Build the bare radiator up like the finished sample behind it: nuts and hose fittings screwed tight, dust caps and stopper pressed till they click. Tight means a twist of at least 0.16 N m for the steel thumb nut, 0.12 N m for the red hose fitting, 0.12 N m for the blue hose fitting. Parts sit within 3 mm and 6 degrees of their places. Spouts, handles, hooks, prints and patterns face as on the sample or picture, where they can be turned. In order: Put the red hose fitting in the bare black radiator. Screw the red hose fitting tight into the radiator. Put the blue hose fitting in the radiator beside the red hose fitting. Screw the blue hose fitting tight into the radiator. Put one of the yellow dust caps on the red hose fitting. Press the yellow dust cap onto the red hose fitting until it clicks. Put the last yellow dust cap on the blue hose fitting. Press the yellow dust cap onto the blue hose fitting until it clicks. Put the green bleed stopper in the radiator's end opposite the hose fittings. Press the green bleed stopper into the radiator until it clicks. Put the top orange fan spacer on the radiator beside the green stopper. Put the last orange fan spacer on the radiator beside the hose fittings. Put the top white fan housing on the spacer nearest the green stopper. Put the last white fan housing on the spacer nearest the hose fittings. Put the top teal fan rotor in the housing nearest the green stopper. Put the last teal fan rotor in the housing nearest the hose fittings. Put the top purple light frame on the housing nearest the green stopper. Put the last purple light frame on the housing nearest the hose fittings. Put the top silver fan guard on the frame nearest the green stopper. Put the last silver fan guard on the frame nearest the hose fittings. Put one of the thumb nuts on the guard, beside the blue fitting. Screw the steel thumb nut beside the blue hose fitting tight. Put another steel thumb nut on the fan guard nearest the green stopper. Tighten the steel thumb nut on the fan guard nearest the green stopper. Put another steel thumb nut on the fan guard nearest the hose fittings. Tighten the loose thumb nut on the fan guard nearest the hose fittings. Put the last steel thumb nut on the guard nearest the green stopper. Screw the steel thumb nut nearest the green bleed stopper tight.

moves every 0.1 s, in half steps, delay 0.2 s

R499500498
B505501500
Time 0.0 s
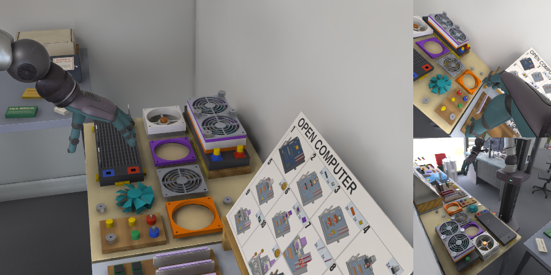C533 R450640463500600500591500542096t515488623i521606624m504606625r487607622l472604602e355544423

B517503500
R501500502 B530506500
B535507500
B529505500
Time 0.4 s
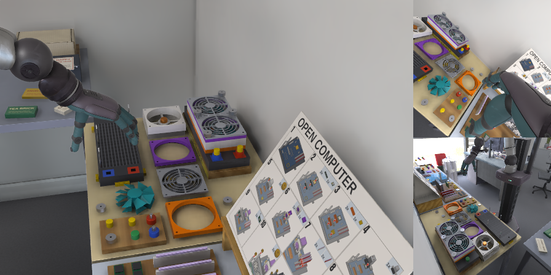C533 R453640464500600500591500542096t515488623i521606624m504606625r487607622l472604602e357544424

hold
hold
hold
hold
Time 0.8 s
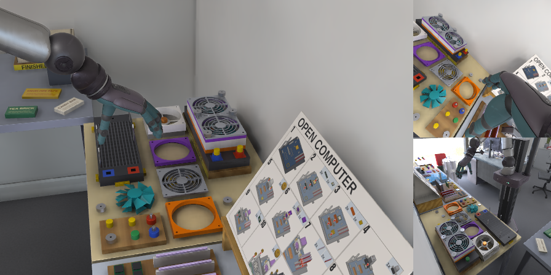C533 R463640472499600500591501542096t515488623i521606624m504606625r487607622l472604602e366544431

hold
hold
hold
hold
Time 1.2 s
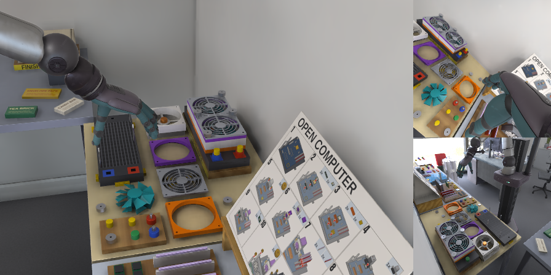C533 R462640470500600500591500542096t515488623i521606624m504606625r487607622l472604602e366544430

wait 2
Ri501500500r500489501l500498501
Ri502500500m501500500r500458494l502476507
Rm502500500r502437467l506446496
Ri502500500m502500500r503449447l507439468
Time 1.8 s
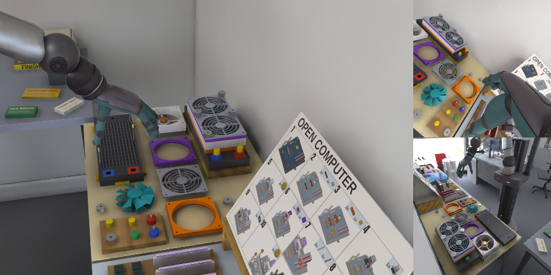C533 R462640470500600500591500542096t515488623i522605624m504606625r487600622l472602603e366544431

Rr502476456l504462454
Rr501496479l502488463
Rl500500483
Rt500501500i500499500m500499500r500501495l501500494
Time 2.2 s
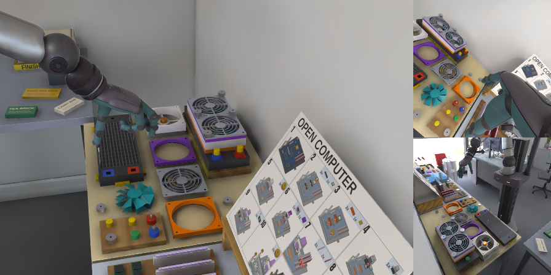C533 R462640470500600500591500542096t515488623i524605624m506606625r490540572l478538570e366544431

R503498500500498500500t500512501i500485501m500488500
R508498504500494500500
R522498508500486500500t500514501i500487500m500488500r500500499
R534498514500480500500t500512500i500489500m500488500
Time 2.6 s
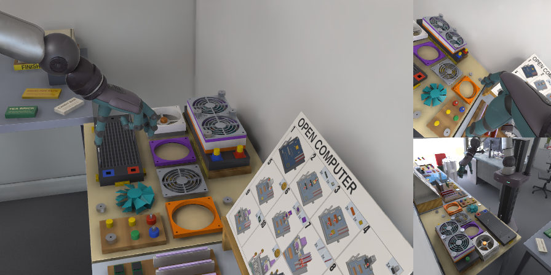C533 R462640470500600500591500542088t515494624i524596626m506600625r490540567l479539560e366544430

R544498517500474500500t500513500i500488500m500488500
R548496519500470500500t500513500i500488500m500488500
R544496517502474499500t500512500i500488500m500488500
R533498513502480499500t500510500i500495500m500488500
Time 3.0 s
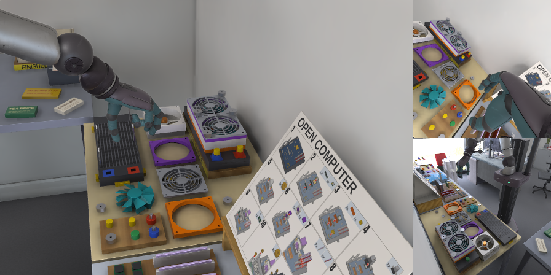C533 R468640473500600500585500552058t515510624i524581625m506585625r490540566l479539559e372547425

R519500508500488500500t500502500i500496500m500495500
Rt500502500i500498500m500496500
Rt500501500
R500498500t501512498i499494499m500493498r500500498l500501499
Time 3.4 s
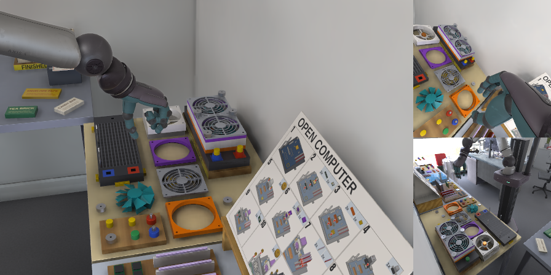C533 R473640475500600500579500561038t515519624i524573625m506573625r490540566l479539559e381552419

Rt500504499i500498499m500498499r500500499l500501500
Rt499500500i500501500m500501500r500500501
Rt499496501r500500501l500500501
hold
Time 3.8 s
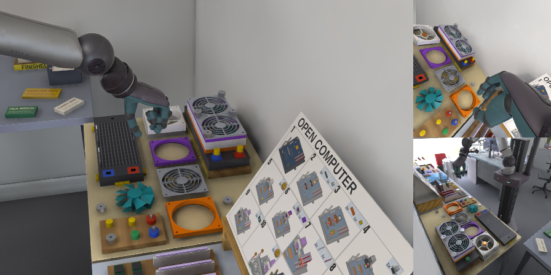C533 R473640475499600500579501562027t516527623i523568625m506568624r490540565l479539559e382553418

R497498500
R496496501
hold
hold
hold
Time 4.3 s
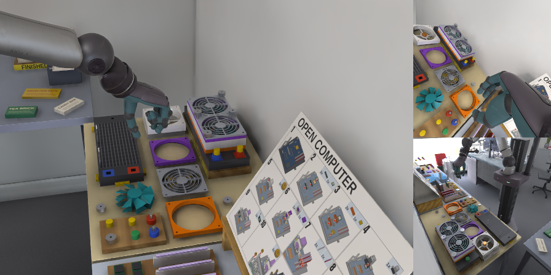C533 R473639475500600500579500562034t515523624i524571625m506571625r490540566l479539560e381553418

hold
R499502498
R499510498e499512496
R497522500e499524496
R497534500e498538497
R497546500e499548498
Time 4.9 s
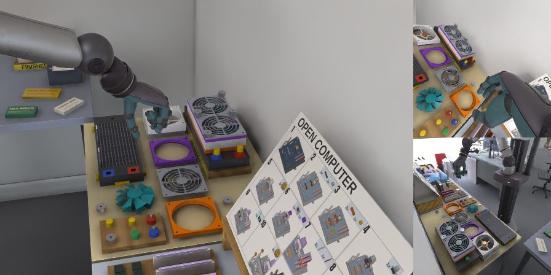C533 R473639475500600500579500562034t515523624i524571625m506571625r490540566l479539560e381553418

R499558498e502554499
R500564500e504558499
R498564501e504558499
R498560501e502556499
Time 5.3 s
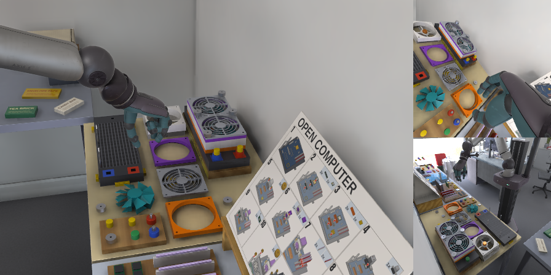C533 R473647475500600500579500562034t515523624i524571625m506571625r490540566l479539560e381560418

R497554500e499554498
R497552500e499554498
R497554500e500554500
R497552500e498554501
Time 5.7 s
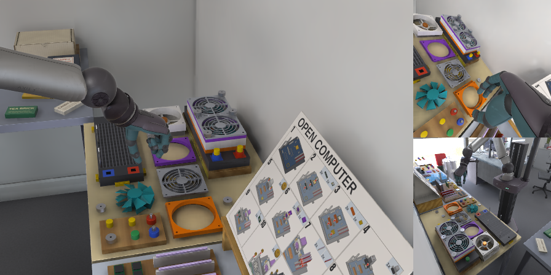C533 R473656475500600500579500562034t515523624i524571625m506571625r490540566l479539560e382570418

R499554498e498554501
R499554498e500556500
R499552498e500556500
R498552501e500556500
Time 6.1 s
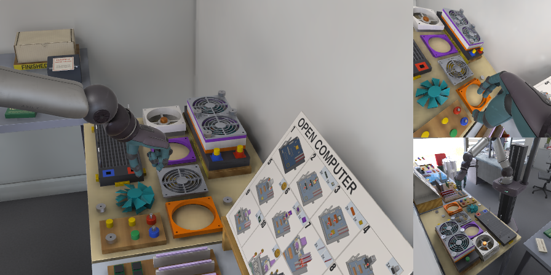C533 R473666475500600500579500562034t515523624i524571625m506571625r490540566l479539560e382578418

R498552501e498556501
R498556501e500556500
R497554500e500556500
R499554498e499554498
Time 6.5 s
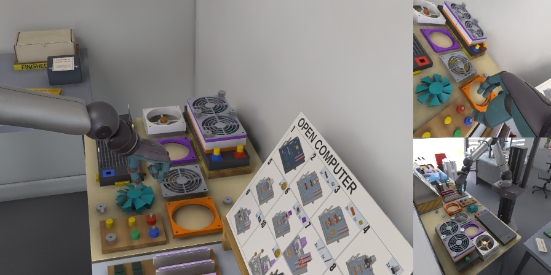C533 R473675475500600500579500562034t515523624i524571625m506571625r490540566l479539560e382588418

R499552498e500554500
R500554500e500554500
R498552501e498554501
R498546501e496554501
